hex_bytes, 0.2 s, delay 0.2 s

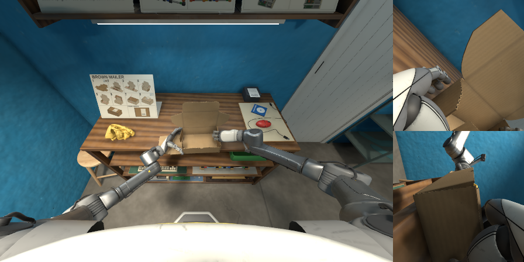R 135 684 489, -32 67 66, -95 -22 -24, 7, tips 17 40 133, 24 63 134, 7 63 134, -11 64 131. L -75 680 453, 100 5 5, 5 -1 -100, 104, tips 6 38 116, 25 -138 116, 6 -138 116, -12 -139 112. Base. Head 0 52. Camera 1544, 0 79 61, 100 0 0

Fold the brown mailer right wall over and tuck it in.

8207F6826800800800FFF800800800800800800800800800800800800800800800800800800000800800800800800800800800800800800800800800800800800
